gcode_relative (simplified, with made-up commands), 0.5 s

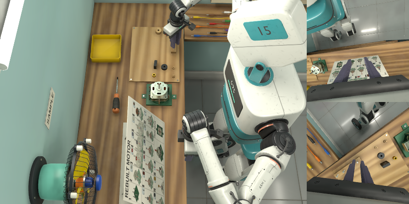R 267 -464 66, 0 0 -100, 81 59 0, 20. L 339 177 283, 0 0 -100, 16 99 0, 51. Base. Camera 526 628 1578, -6 -46 -89, -99 14 -1

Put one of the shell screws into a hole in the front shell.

T1 G91 G1 X-0.3 Y-1.3 Z-11.2 A0.2 B-0.1 C0.1 S19.9
